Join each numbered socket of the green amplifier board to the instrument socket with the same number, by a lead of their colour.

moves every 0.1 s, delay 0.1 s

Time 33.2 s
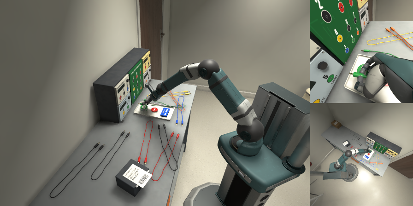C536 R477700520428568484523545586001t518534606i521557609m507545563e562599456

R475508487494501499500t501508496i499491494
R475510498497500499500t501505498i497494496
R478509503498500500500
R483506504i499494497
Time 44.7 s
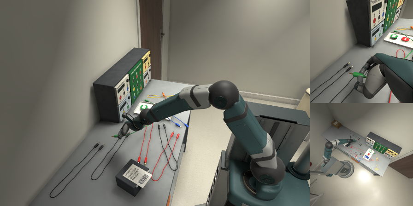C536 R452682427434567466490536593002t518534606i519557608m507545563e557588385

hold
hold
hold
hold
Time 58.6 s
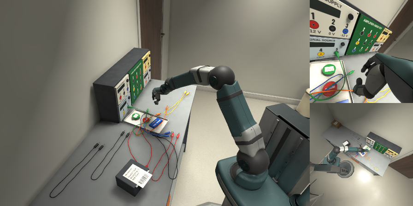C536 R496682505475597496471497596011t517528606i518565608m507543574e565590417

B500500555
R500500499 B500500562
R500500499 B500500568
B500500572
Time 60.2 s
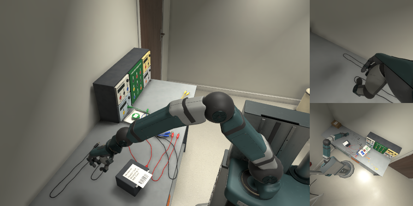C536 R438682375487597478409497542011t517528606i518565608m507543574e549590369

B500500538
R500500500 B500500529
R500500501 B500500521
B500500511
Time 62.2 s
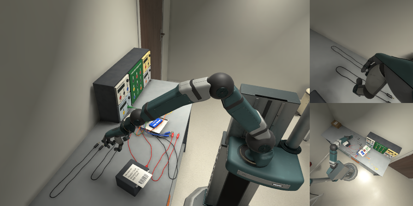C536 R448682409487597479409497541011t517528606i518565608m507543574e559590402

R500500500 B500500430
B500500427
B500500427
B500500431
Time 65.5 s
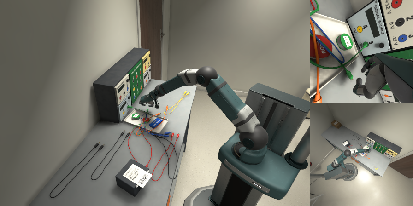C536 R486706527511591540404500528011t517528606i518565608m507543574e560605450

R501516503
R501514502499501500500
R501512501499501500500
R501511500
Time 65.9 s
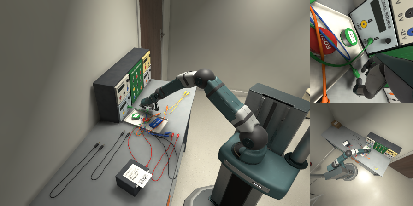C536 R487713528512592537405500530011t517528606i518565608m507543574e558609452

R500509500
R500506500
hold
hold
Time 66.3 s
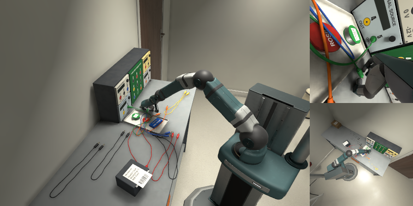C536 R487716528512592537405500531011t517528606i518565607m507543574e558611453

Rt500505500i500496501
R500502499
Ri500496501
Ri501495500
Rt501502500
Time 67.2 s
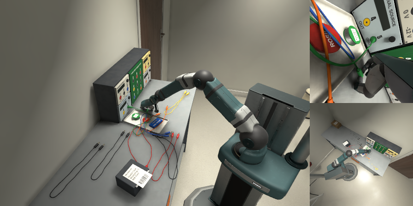C536 R486715528512592537405500531003t518533606i519559607m507543574e558611453

Rt501508496i502493496m500500497
R501502500t501508497i502491497m500500497
Rm500500497
Rm500500497
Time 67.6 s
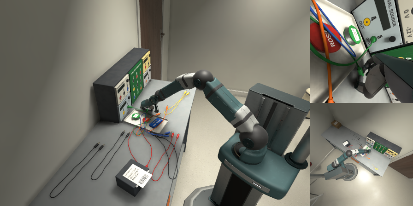C536 R486716528512592537405500531000t518535604i519558606m507543570e558612453

Rm500500497
Rt501508497i501491496m500500497
hold
Rm500500497
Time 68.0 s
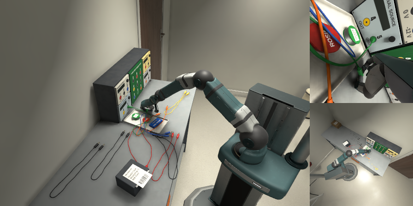C536 R486715528512592537405499531000t518535605i520557607m507543567e558611453

R501502499
R502495500
R502488504i500491495m500501499
R504486515500502500500t500506497i500492495
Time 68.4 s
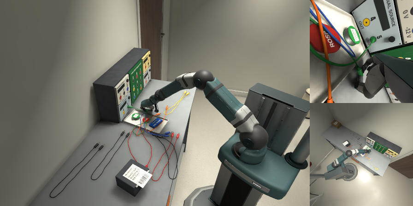C536 R487715528512592537405500531000t518535606i520557608m507543564e558611453

R506490525500504500500t500503499i500495497m500501499
R508496531500504500500t500502499i501496497m500501499
R509499534500504500500
R509499535500505500500t500504498i501495497
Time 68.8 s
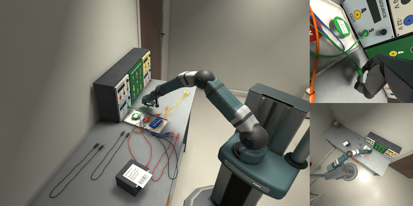C536 R489711537514592537406500535001t518534606i519557608m507545563e560613456

R509499535500505500500t500503499i501496498
R508499534501504500500t500504498i501495497
R509499534501504500500t500505498i501494496
R509499534501504500500t500506497i501493496
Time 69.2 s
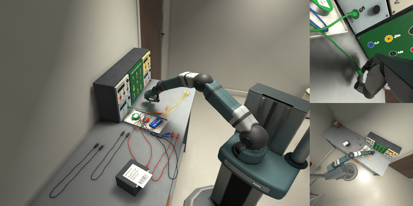C536 R493710552516592535409500541002t518534606i519557607m507545562e561621463

R509500533501504500500t500507497i501492495
R507503528501503500500t501508497i502491495
R505506522500503500500
R503511513t501509497i502490495
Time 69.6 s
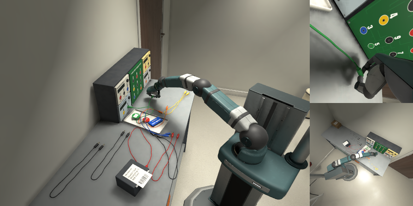C536 R497711566518592535411500546001t518535605i519557607m507545562e562633469

R502514505t500508497i501491495
R501509501t500507498i501492496
R500503500501500501500t500503499i501495497
R500500500
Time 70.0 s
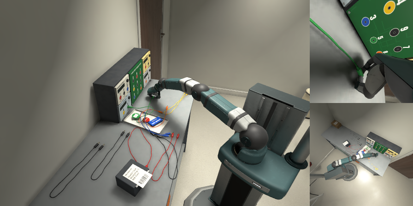C536 R497715570519592534412500548001t518535606i518557607m507545562e562640471

R500499500500500500500
hold
R500500500
Rt500503499i501496498
Rt500501500i500499500
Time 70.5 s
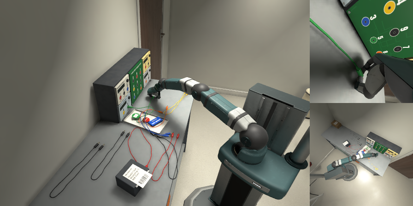C536 R497715570519592535412500548002t518534606i518557608m507545562e562640471

R500499500t500499500i500501500
R500498500t500497500i499503500
R500498500t500495499i500505499
R500495500t500492501i499508499m500499505
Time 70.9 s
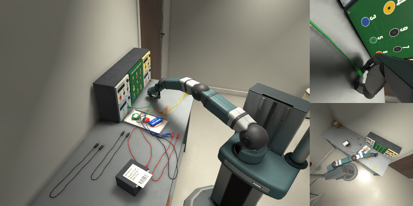C536 R497715570519592535412500548004t518533607i518559608m507545562e562640471

R500490500t500496500i499506500m500498507
R501482498499501501500t500499500m500499508
R502477495498504503500m500500506
R503479488497508507500m500500505
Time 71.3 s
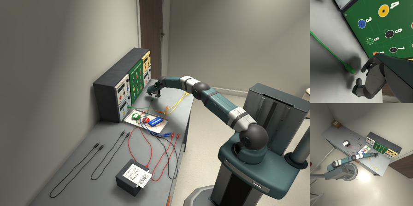C536 R497711569518592534412500548013t517527607i517566607m507543569e563637470

R505486481495513512500
R507491475493517516500
R508493471491520519500
R509493468490521521500
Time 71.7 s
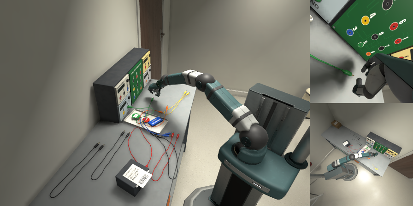C536 R499704562507596525424489564012t518528606i517566608m507543574e565620466

R509494466490522522500
R510495466489521522500
R510495466488521523500
R509495465488521523500
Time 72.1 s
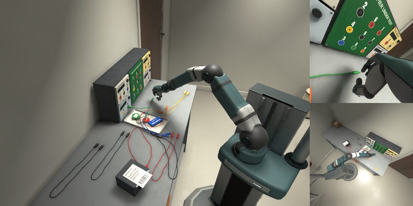C536 R502701547481597513454480586012t518528606i517566608m507543574e570605458

R509496465488519523500
R510496464488519524500
R510497465487518524500
R508503469488516521500
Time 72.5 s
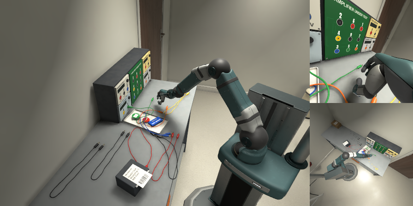C536 R505698531449586507489485598012t518528606i517566608m507543574e573595451

R506510474490512518500
R503516484494507511500
R500517494
R499511500499500500500
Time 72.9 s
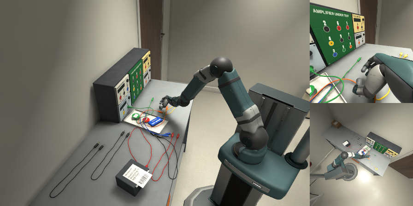C536 R507701520430571508510499599012t518528606i517566608m507543574e573593448

hold
hold
hold
R501507500
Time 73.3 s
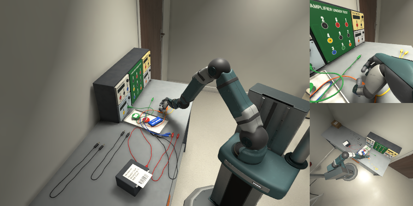C536 R507704520430571507510500599012t518528606i517566608m507543574e572595450

R502514499500500499500
R503517499
R502516499500500499500
R501514499
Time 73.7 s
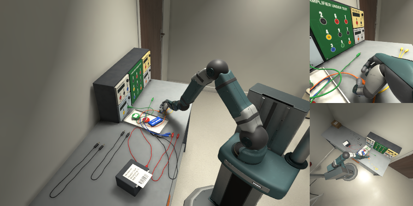C536 R508709520430571507510500599012t518528606i517566608m507543574e571598452

R501513500
R501511500
R500510500
R500506500
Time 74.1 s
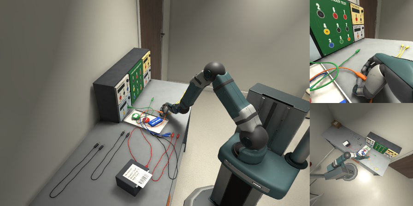C536 R508715520431572507510500600012t518528606i517566608m507543574e569601454

hold
hold
Rt500505501i501496501
Rt500505500
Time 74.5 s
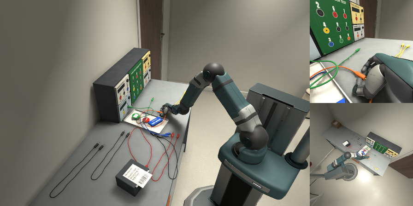C536 R508716520431572507510500600012t518528606i518566607m507543574e569602455

Ri500496500
Ri500495500
Rt499502500i500495500
Rt499502500
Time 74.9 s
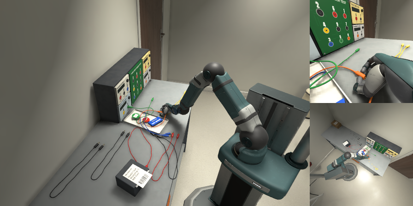C536 R508716520431572507510500600005t518532606i518561607m507543574e569602455

Rt499498500i499500500
R499503499t499502498i500498498
Rt500506497i501494497m500500497
Rt501509496i502492496
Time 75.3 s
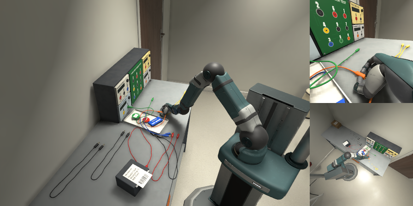C536 R508716520431572507510500600004t518532606i518559607m507543574e569602455

Rm500500497
Rt500509496i501491496m500500497
Rm500500497
Rm500500497
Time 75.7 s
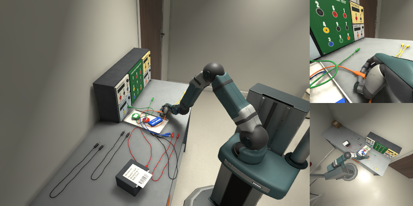C536 R508716520431572507510500600002t519534605i519557607m507544570e569602455

Rm500500497
hold
Rm500500497
hold
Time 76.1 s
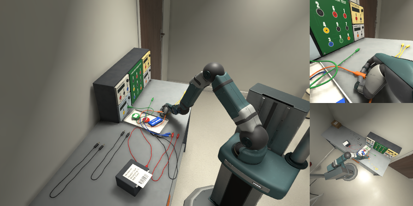C536 R508716520431572507510500600001t518535605i518557607m507544567e569602455

hold
Rt501508497m500501498
hold
R500496500
R500488500500499499500
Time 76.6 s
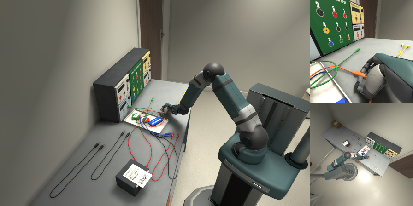C536 R508716520431572507510500600002t518535605i518557607m507545563e569602455

R500484507501497494500t501506497i501493496
R501486515502494488500t501503499i501496498m500500499
R501490524503490482500t501502499
R501494531503486477500
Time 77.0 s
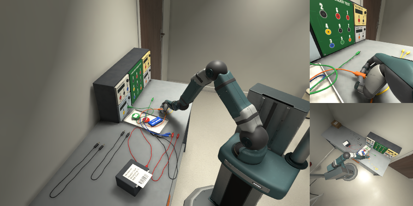C536 R509711523437578505505498600002t518535605i518557608m507545563e571599453

R502496535503484475500
R503497536502482476500t500504499i501495497
R503497535501481477500t500505498i501494496
R503497535501480477500i501493496
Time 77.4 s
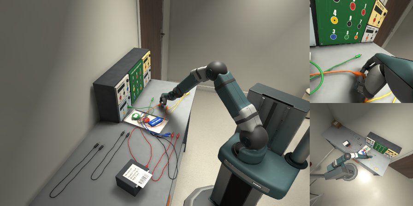C536 R511710537468595497480496598002t518534606i519557608m507545562e572602457

R503498533500479479500t501507497i501492496
R503499531499480481500t502508496i502491495
R502499528499482484500
R502499525499483487500t502509496i502490494
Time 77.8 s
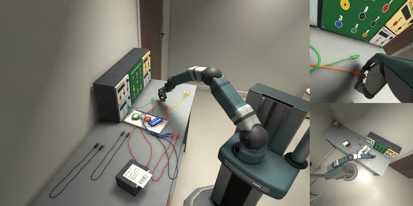C536 R513709551502600491451508587002t518535606i518557608m507545562e570614465

R502499521499485489500
R501500518499488491500
R501502514499491494500
R501504510500493496500
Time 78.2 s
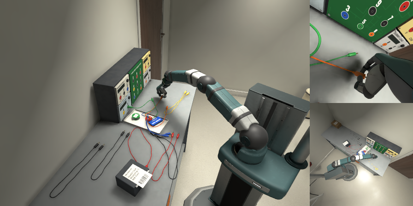C536 R514709561521597492435520573002t518535606i518557607m507545562e568630472

R501508506500496497500t501507498i502492496
R500512503500498499500t500504499i501495497
R500510501i501495498
R500505500
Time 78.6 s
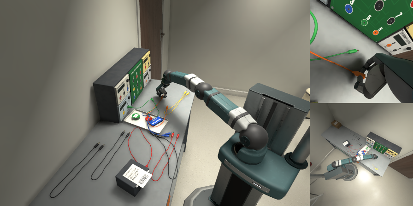C536 R515712563526596493431524568002t518534606i519557608m507545562e567641474

hold
hold
hold
hold
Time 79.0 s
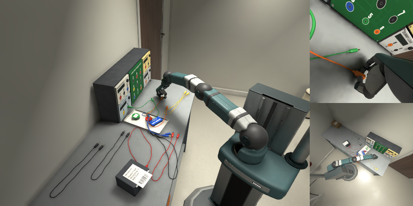C536 R515714564526596493431524568002t518534606i519557608m507545562e567642474

hold
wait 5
R500499500t501503499i500497498
Rt500501500i500499500
R500499500t500499500i500501500
